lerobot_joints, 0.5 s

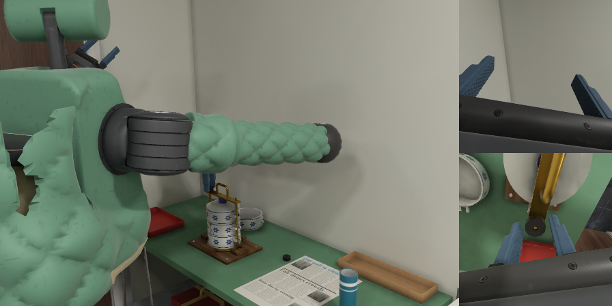R joints 79 25 -90 99 -101 87 161, 750 32 217, 0 0 -100, -100 -5 0, 38. L joints 25 29 16 134 57 -31 156, 655 376 732, 71 -36 60, -20 -93 -32, 110. Torso joints 836. Camera -752 -838 819, 85 45 -27, 45 -89 -3
{"right_j1.pos": 78.7, "right_j2.pos": 25.1, "right_j3.pos": -90.0, "right_j4.pos": 98.7, "right_j5.pos": -101.3, "right_j6.pos": 86.6, "right_j7.pos": 161.0, "right_grip.pos": 34, "left_j1.pos": 24.7, "left_j2.pos": 29.4, "left_j3.pos": 15.7, "left_j4.pos": 134.3, "left_j5.pos": 56.8, "left_j6.pos": -30.6, "left_j7.pos": 156.2, "left_grip.pos": 100, "t1.pos": 836.5}

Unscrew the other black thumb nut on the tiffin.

{"right_j1.pos": 78.7, "right_j2.pos": 25.0, "right_j3.pos": -90.0, "right_j4.pos": 98.5, "right_j5.pos": -101.3, "right_j6.pos": 86.6, "right_j7.pos": 160.8, "right_grip.pos": 0, "left_j1.pos": 24.7, "left_j2.pos": 29.4, "left_j3.pos": 15.7, "left_j4.pos": 134.3, "left_j5.pos": 56.8, "left_j6.pos": -30.6, "left_j7.pos": 156.2, "left_grip.pos": 100, "t1.pos": 836.5}
